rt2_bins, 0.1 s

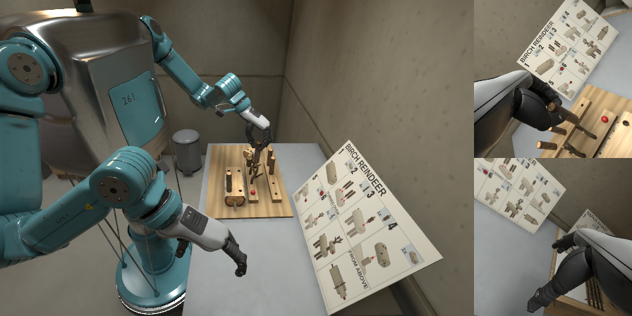R 452 -356 1056, 0 0 -100, 100 0 0, 96, tips 15 -12 123, 24 105 124, 6 106 125. L 476 104 1024, 5 0 -100, -100 8 -5, 12, tips 15 -33 124, 24 -60 125, 7 -61 125. Base. Camera 550 -574 1460, -17 79 -59, 97 22 1

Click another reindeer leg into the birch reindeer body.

0 128 128 128 128 128 128 0 128 128 128 128 128 128 128 128 128 112 133 125 128 128 128 255 128 128 128 128 128 128 128 128 128 128 128 128
